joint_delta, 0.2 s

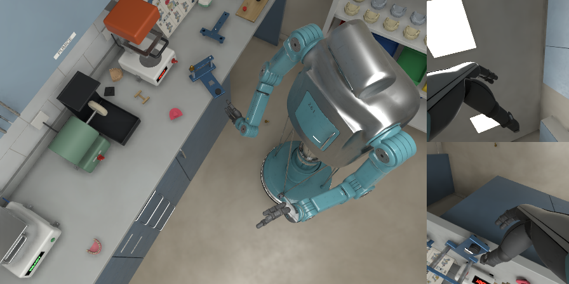R joints 11 18 -49 64 -21 -95 -46, 282 -390 908, 6 -100 4, 2 -4 -100, 74, tips 15 2 125, 24 91 125, 6 91 125. L joints 5 7 -2 114 3 22 -1, 497 218 1405, 97 -6 22, 23 8 -97, 96, tips 15 12 123, 21 -106 124, 4 -106 125. Torso joints 554. Base. Camera 630 285 2548, -11 -31 -94, -86 50 -7

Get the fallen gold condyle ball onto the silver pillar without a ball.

R496519506508507511494485t500507500i500492500m500493500 L501499499499500500500500 B500500500
